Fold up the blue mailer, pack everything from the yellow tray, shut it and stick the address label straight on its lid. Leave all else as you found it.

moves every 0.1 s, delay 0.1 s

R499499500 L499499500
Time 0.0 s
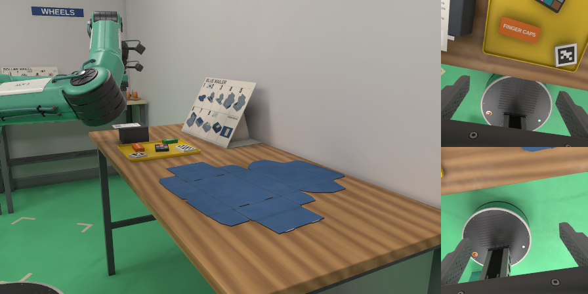C514 R421536528500600500547500412110e435522447 L404554616500600499547499412110e340538671

R499498500 L499498500
R499494500e500496501 L499494500e500495499
R498489500e500491501 L499490500e500491499
R498485500e500486501 L498485500e500487499
R498481500e500482501 L498481500e500483499
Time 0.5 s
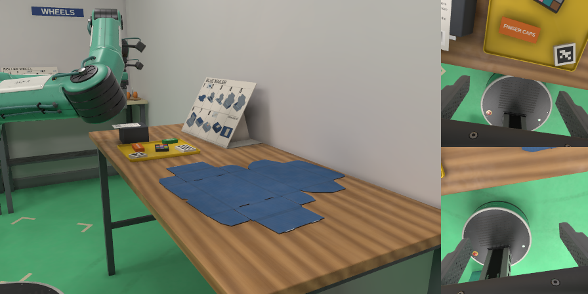C514 R421533528500600500547500412110e435518447 L404551616500600499547499412110e340534671

R499477500e501480501 L499477499e501479499
R499473500e501478502 L499474499e502476499
R499473500e501477502 L499473500e501476499
R499475500e500478502 L499475500e501478499
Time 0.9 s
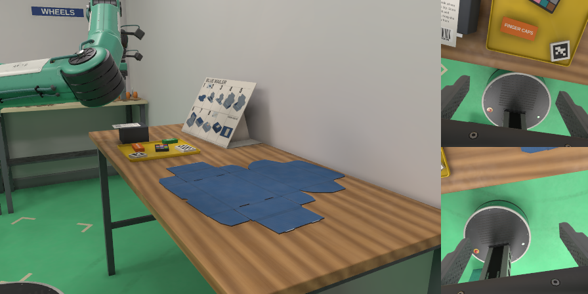C514 R421522528500600500547500412110e435508447 L404540616500600499547499412110e340524671

R498480500e500483501 L499480500e500483499
R498484500e501486501 L499484500e500486500
R499483500e501483501 L499482500e500483500
R499479500e500480500 L499479500e500480499
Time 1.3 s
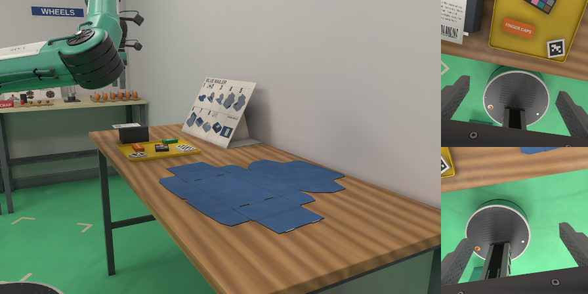C514 R421515528500600500547500412110e435502447 L404533616500600499547499412110e340518671

R498477500e500479501 L498477500e500479500
R498482500e500484501 L498482500e500484499
R499483500e501485501 L499483500e500484500
R499480500e501482501 L499480500e500481500
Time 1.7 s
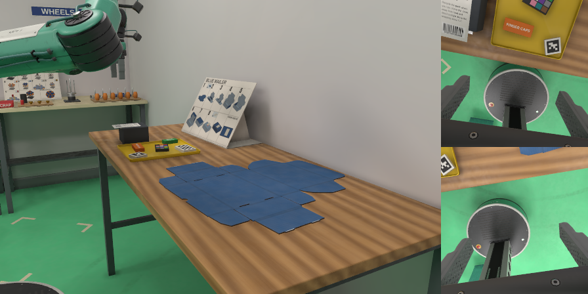C514 R421506528501600500547500412110e435494447 L404524616500600499547499412110e340509671

R499477500e500479501 L499477500e500479499
R498481500e500482501 L498481500e500483499
R498480500e501482501 L498481500e500482500
R499479500e501480501 L499479500e500479500
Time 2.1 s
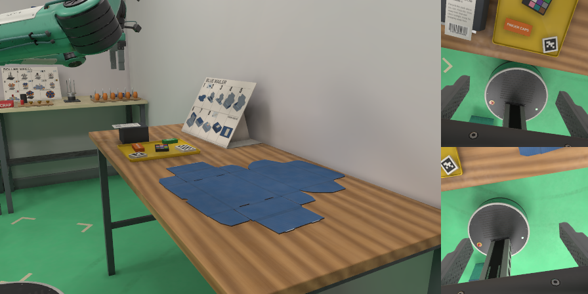C514 R421497528500600500547500412110e435483447 L404515616500600499547499412110e340499671

R499477500e500479501 L499477500e500478499
R498478499e500480501 L499478500e501480499
R498479500e501482501 L498480500e501482499
R499478500e501480501 L498478500e501480499
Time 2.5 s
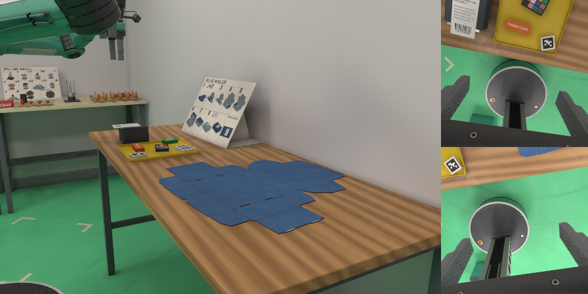C514 R421489528500600500547500412110e435476447 L404507616500600499547499412110e340492671

R499478500e500479501 L499477500e500478499
R498479500e500480501 L499479500e500479499
R498479500e501481501 L498480500e500480500
R499481500e500481500 L498482500e500482499
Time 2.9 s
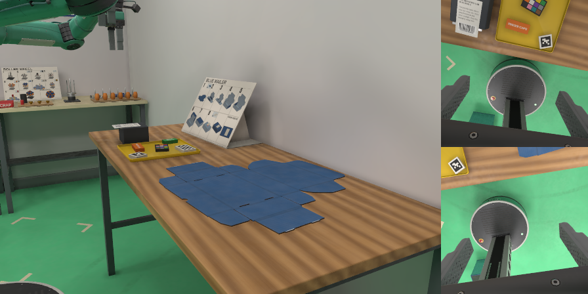C514 R421479528500600500547500412110e435465447 L404497616500600499547499412110e340480671

R499486500e500485499 L499486499e500485500
R498492500e500492500 L499491499e500490499
hold
R499498500
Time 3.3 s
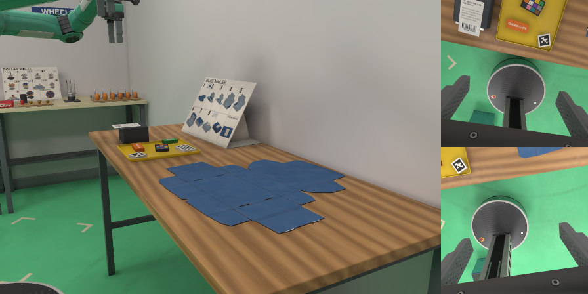C514 R421474528500600500547500412110e435460447 L404492616500600499547499412110e340476671

hold
hold
hold
hold
B501496500
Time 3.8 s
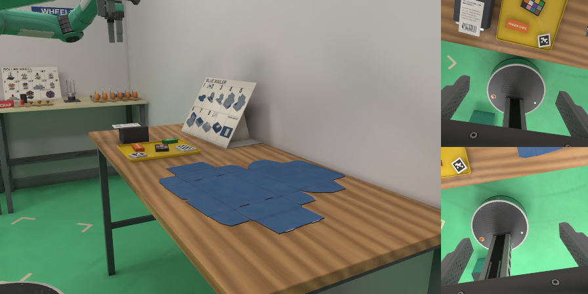C514 R421474528500600500547500412110e435460447 L404492616500600499547499412110e340476671

B504490501
B507482502
B510475503
B513468503
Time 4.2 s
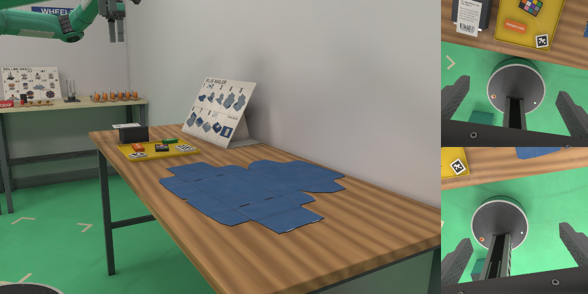C514 R425474526501600500548500412110e442460443 L408492613500600499547499412110e345476667

B516461504
B518456504
B520451505
B522446505
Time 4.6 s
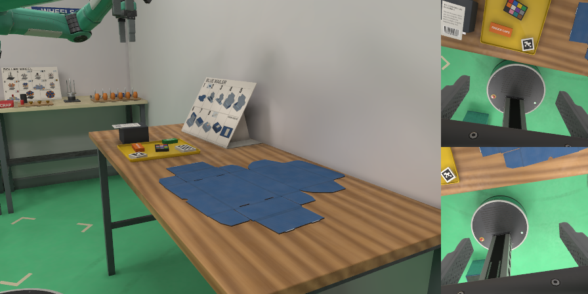C514 R440474515500600500549500413110e458460432 L422492602500600499548499412110e359476655

B523441506
B524438506
B526436506
B527434506
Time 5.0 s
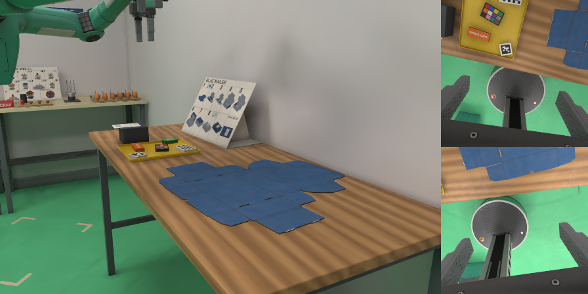C514 R459474502500600500550500413110e476460420 L439492589500600499550499413110e373476642

B527433507
B526434507
B526435506
B525437506
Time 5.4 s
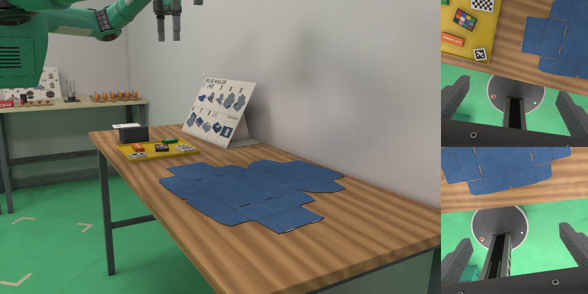C514 R484474485500600500552500414110e502460404 L462492572500600499552499414110e394476624

B525439506
B523443506
B521447505
B520451504
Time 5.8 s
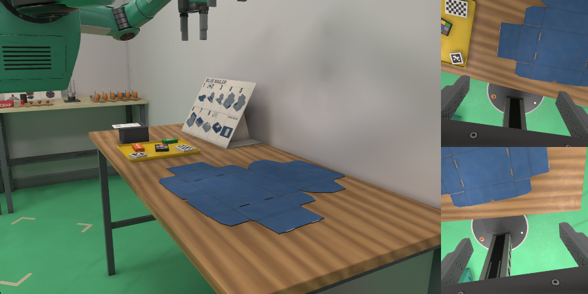C514 R506474470500600500553500415110e526460390 L483492556500600499553500415110e414476607

B518457504
B514464504
B512470503
B509477502
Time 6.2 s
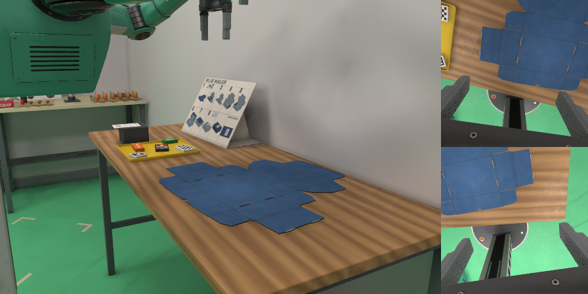C514 R523474459500600500554500416110e543460380 L499492545500600499554500416110e429476596

B506484501
B503491501
hold
hold
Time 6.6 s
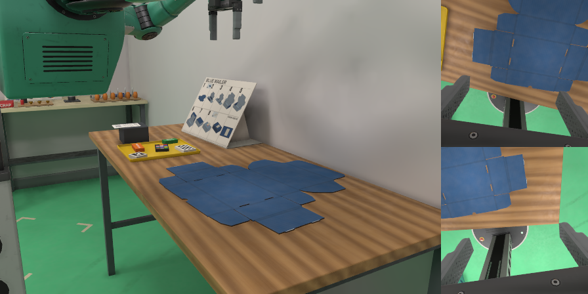C514 R529474455500600500555500416110e550460376 L505492541500600499555499416110e435476591

hold
hold
hold
hold
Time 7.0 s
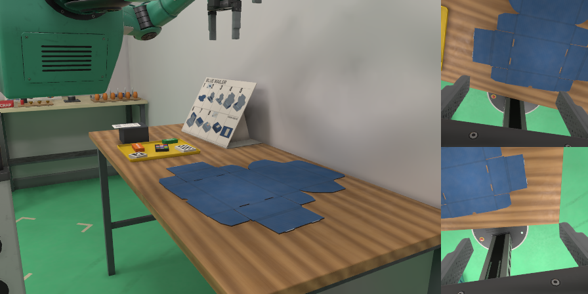C514 R529474456500600500555500416110e550460376 L504492542500600499555499416110e435476591

R497500500500500501500
R494501503501500502500
R491502505502500505500
R487504507502501508500e500500501
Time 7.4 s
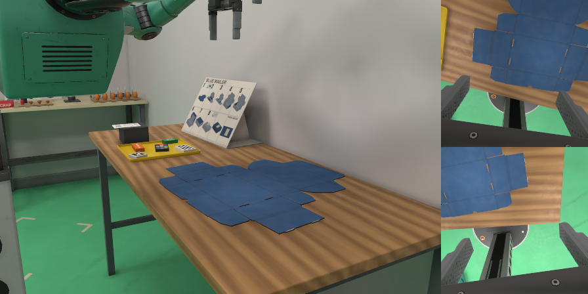C514 R528474456498600501555502416110e550461376 L504492542500600499554499416110e435476591

R484505509502502511500
R479505511503502514500e501504500
R475505513504503517500e500503499
R472503515505505520500e500505498
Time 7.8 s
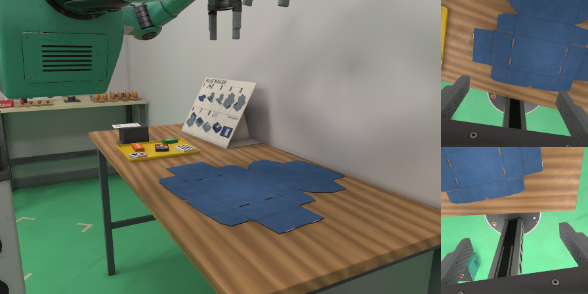C514 R521477461480598505551515415110e550462375 L505492542500600499555499416110e435475591

R470501518504507523500e500505500
R468497520504508527500e500505500
R468492522504511529500e500507499
R470486525503514532500e500507498
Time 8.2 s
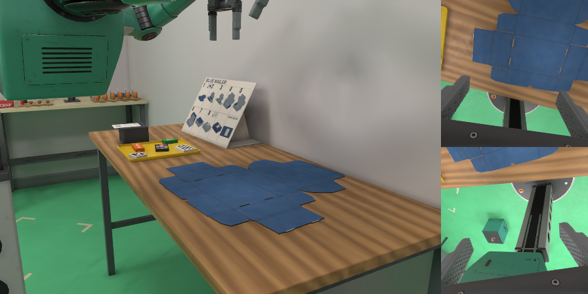C514 R510477468452587513536533413110e550463375 L504492542500600499554499416110e435476591

R474482527501516534500e500507498
R481477531499519537500e500507500
R491474535497522539500e500510499
R503473539495525540500e500510499 Le500501500
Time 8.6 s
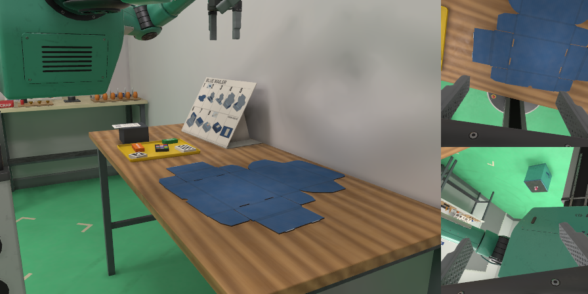C514 R499470480421553530494542409110e550465374 L504492542500600499555499416110e435476591

R516476542491527542500e500510499 Le502502499
R529482545487530545500e500511499
R542492547482531546500e500511501 Le500499500
R552508547477531549500e501511504
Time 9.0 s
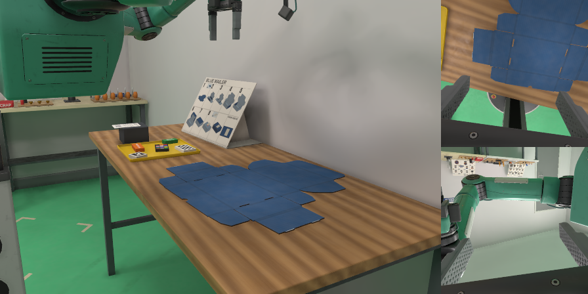C514 R508460500423503563437501423110e550470373 L505492542500600499555499416110e435475591

R559527546473531553500e501516504
R564546541470531555500e501518506
R564565533467530557500e501517506
R560583522466530557500e501517508
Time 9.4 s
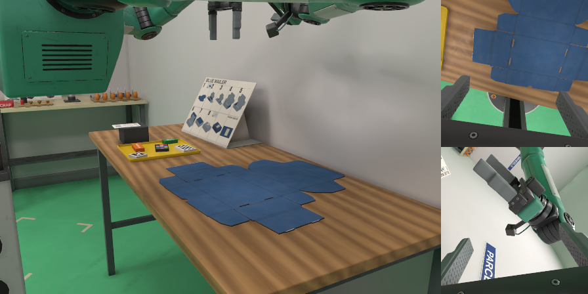C514 R531470517458489590437433462110e550474375 L505492542500600499555499416110e435475591

R553595511466531557500
R545599502466533557500
R535592495469533555500
R525577492474533550500e503507519
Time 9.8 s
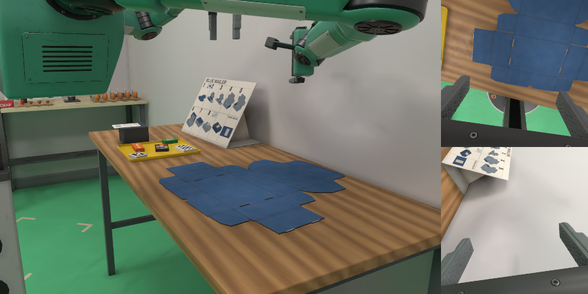C514 R557514523504526596523406525110e551481380 L505492542500600499555499416110e435476591

R517566490477533546500e503505521
R511553489480532540500e504499524
R507546486482532535500e503499522
R504542483483533532500e502501521
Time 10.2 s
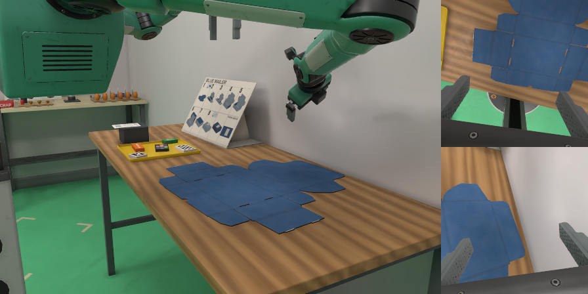C514 R564539520515559579581447524110e552483387 L504492542500600499555499416110e435476591

R499539481483533529500e502500522
R496535480483532526500e502500522
R494529480484530523500e501501519
R492525480484529520500e501499520
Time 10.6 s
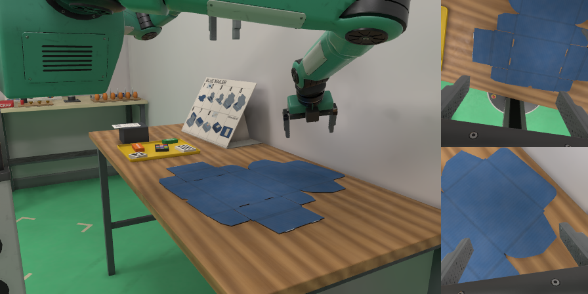C514 R564558511515585550598494480110e553483396 L504492542500600499555499416110e435475591

R491520480485527517500e500501517
R490516481486525514500e500501516
R490513481487523511500e500500515
R489510484488520509500e500500514
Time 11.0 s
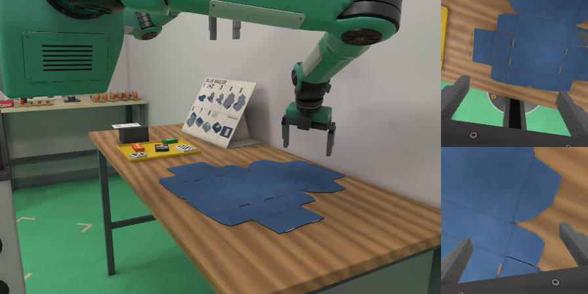C514 R561566504508596528584509447110e553483401 L504492542500600499555499416110e435475591

R491507486489518508500
R491506487490515506500
R492504489491512505500
R494502492493510504500
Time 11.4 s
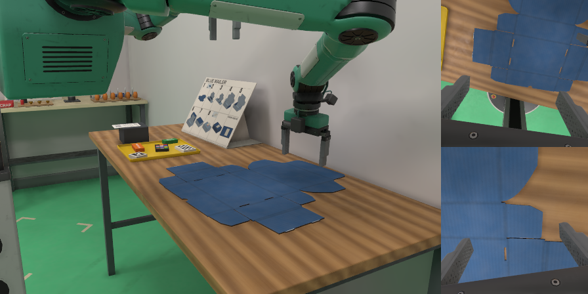C514 R558570497502599511565507425110e553483405 L504492542500600499555499416110e435476591

R495501495496507502500
R496500496497504501500
hold
hold
